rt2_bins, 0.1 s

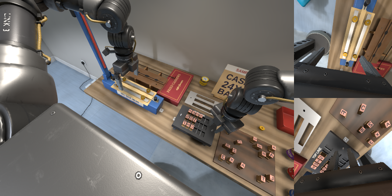R 469 -113 97, 0 0 -100, -61 -79 0, 27. L 431 331 209, 0 0 -100, 100 -2 0, 110. Base. Camera 114 38 621, 52 31 -80, 51 -86 0

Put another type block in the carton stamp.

0 124 121 127 128 128 154 192 128 128 128 128 128 128 0 128 128 128
